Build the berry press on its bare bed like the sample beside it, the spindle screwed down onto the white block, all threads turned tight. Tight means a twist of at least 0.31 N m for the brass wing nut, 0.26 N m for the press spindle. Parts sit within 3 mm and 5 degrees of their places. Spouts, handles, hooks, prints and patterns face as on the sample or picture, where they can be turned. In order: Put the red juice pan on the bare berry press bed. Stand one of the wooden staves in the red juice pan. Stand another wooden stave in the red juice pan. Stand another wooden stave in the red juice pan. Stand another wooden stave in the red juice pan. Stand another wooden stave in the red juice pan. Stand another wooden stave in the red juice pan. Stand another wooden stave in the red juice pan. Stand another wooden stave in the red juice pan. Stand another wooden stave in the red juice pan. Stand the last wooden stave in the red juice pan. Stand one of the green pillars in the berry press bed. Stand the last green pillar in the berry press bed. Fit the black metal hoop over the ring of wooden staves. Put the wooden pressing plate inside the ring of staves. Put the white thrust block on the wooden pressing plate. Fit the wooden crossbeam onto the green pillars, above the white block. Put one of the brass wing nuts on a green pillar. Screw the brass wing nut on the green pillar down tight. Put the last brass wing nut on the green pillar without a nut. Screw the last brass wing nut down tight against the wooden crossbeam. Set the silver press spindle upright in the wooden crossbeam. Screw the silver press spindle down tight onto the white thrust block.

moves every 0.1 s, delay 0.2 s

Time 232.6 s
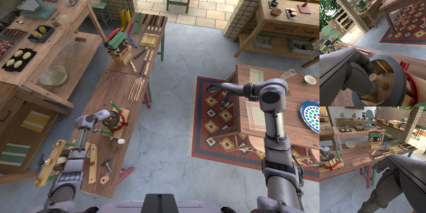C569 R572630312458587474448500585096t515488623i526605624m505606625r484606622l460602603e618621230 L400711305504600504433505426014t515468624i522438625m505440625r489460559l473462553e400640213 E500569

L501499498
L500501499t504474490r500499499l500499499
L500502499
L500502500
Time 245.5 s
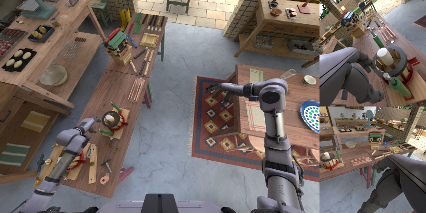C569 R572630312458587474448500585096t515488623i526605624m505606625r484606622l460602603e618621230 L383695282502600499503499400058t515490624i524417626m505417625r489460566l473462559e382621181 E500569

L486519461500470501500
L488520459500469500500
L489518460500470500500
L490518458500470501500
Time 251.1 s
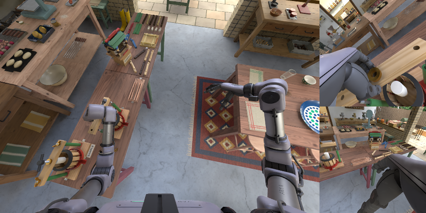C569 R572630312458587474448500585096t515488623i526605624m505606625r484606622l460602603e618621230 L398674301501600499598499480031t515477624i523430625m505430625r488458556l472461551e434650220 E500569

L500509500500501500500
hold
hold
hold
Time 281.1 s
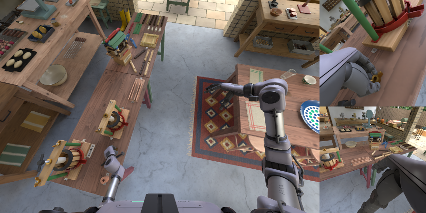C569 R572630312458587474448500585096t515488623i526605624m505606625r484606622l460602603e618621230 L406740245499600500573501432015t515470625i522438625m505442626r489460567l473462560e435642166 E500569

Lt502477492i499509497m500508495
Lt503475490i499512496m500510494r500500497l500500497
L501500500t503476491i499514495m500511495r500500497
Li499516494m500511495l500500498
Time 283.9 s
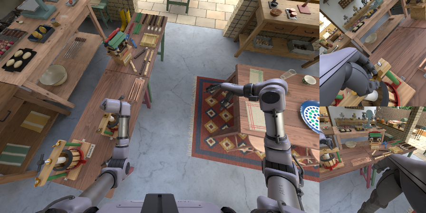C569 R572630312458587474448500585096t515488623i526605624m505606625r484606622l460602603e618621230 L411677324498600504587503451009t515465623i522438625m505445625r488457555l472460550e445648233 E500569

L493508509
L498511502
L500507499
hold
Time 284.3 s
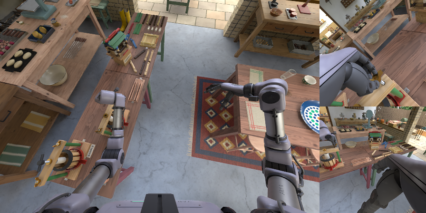C569 R572630312458587474448500585096t515488623i526605624m505606625r484606622l460602603e618621230 L406677330498600503588503453009t515465623i522438625m505445625r488457555l472459550e441646238 E500569

hold
L500500500501500500500
L500501499502500501500
L500502498503500502500
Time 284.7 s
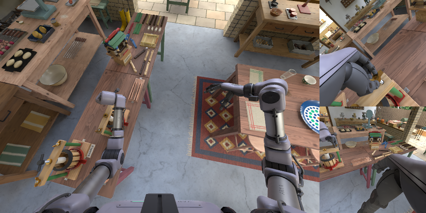C569 R572630312458587474448500585096t515488623i526605624m505606625r484606622l460602603e618621230 L406678330498600504588503453009t515465623i522438625m505445625r488457555l472459550e441646237 E500569

L501503499
L500503500
L500504500
L500506500
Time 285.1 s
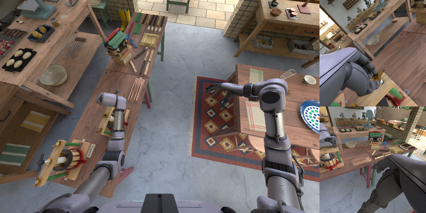C569 R572630312458587474448500585096t515488623i526605624m505606625r484606622l460602603e618621230 L406679330496600507588506453009t515465623i522438625m505445625r488457555l472459550e442647235 E500569

L500506500
L500506500
L500506500
L500505500
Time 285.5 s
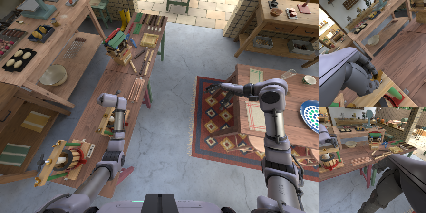C569 R572630312458587474448500585096t515488623i526605624m505606625r484606622l460602603e618621230 L406682330496600507588506453009t515465623i522438625m505445625r488457555l472459550e442647235 E500569

L500504500
L500504500
L500504499m500507497
L501505499
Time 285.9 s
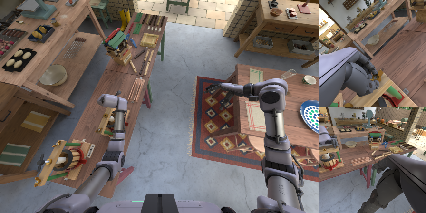C569 R572630312458587474448500585096t515488623i526605624m505606625r484606622l460602603e618621230 L405683330496600507588507453009t515465623i522438625m505446624r488457555l472459550e442647235 E500569

L500500500
hold
hold
hold
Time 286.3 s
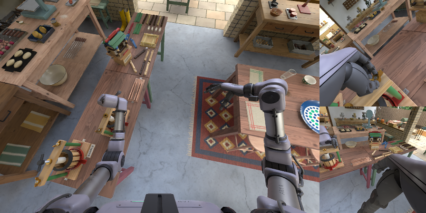C569 R572630312458587474448500585096t515488623i526605624m505606625r484606622l460602603e618621230 L406683330496600507588506453009t515465623i522438625m505446624r488457555l472459550e442647235 E500569

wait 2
L500500499500511500500
L500500499500523500500
L499501499500536500500
L498501499500547500500t503477491i498519492
L498500499500551500500
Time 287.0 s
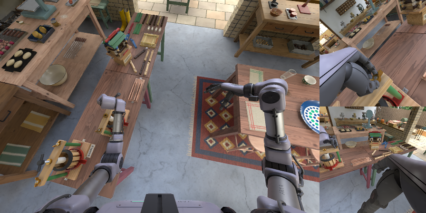C569 R572630312458587474448500585096t515488623i526605624m505606625r484606622l460602603e618621230 L405683330498600507575506434008t515465623i522438625m505445625r488457555l472459550e436649229 E500569

L498500500500552499500
L499501500500553499500
L499500500501552499500
L499500500501542499500
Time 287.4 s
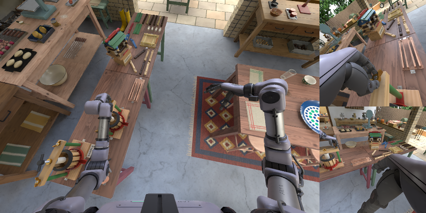C569 R572630312458587474448500585096t515488623i526605624m505606625r484606622l460602603e618621230 L405684330503600506509506401008t516465623i522438625m505445625r488457555l472459550e415645224 E500569

L500500499500530499500
L500499499500516499500
hold
hold
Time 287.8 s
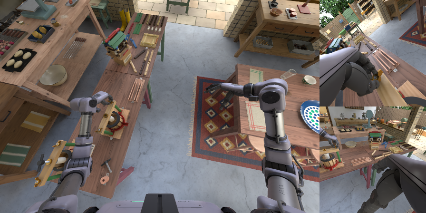C569 R572630312458587474448500585096t515488623i526605624m505606625r484606622l460602603e618621230 L404684331506600504456506411008t516465623i522437625m505445625r488457555l472459550e405639229 E500569

hold
L500500499500500500500
hold
hold
hold
L500500500500500500500
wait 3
Lt501484495i499515495m500505498
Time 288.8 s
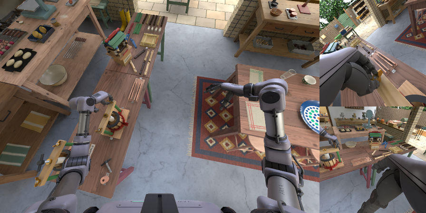C569 R572630312458587474448500585096t515488623i526605624m505606625r484606622l460602603e618621230 L404684331506600505454507412008t516465623i522437625m505445625r488457555l472459550e405639230 E500569

Lt500495499i500504499m500501500
Lt500501500i500499500m500499500
hold
Li500499500m500499500
Lt500501500m500499500
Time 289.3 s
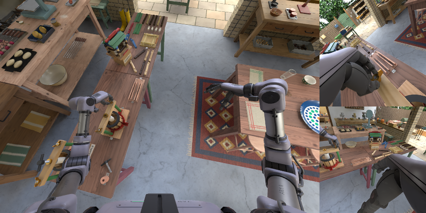C569 R572630312458587474448500585096t515488623i526605624m505606625r484606622l460602603e618621230 L404684331506600505454507412013t516467624i522435626m505444625r488457555l472459550e405639230 E500569

Lt500503500i500497500m500496500
Lt500508500i501493499m500489500r500502503l500501503
Lt500510500i501491499m500482499r500501505l500501504
Lt500512501i501490500m500481500r500501505l500501504
Lt500510500i501491500m500488500r500501506l500501505
Li500495500m500495501r500501505
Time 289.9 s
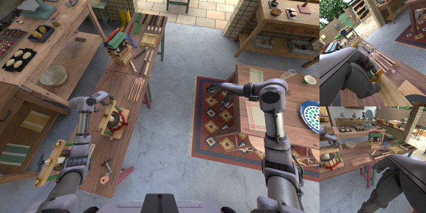C569 R572630312458587474448500585096t515488623i526605624m505606625r484606622l460602603e618621230 L404684331506600505454507412032t515475624i523427625m505430624r488458559l472460554e405639230 E500569

Li500499500m500500501r500501504l500501504
Li500502500r500501503l500501502
L500499502499500501500
L500497510497499504500i500501500
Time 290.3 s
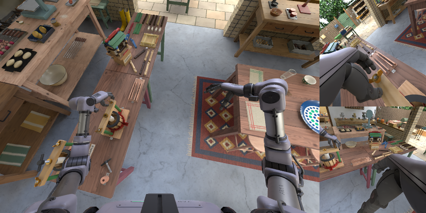C569 R572630312458587474448500585096t515488623i526605624m505606625r484606622l460602603e618621230 L404684331506600505454507412046t515483624i523421625m505422625r489459565l473462558e405639230 E500569

L500495518495498506500
L501496523497496505500
L503498523499495502500
L511500518500495501500
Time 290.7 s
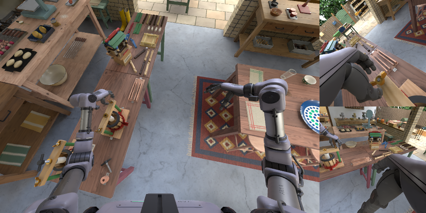C569 R572630312458587474448500585096t515488623i526605624m505606625r484606622l460602603e618621230 L404682336501600500456500410046t515483624i523423625m505423626r489460566l473462559e411638239 E500569

L518500513500495500500
L521500500500495500500t500497500
L519501488500495500500t502497501
L510502479500495500500t502497501
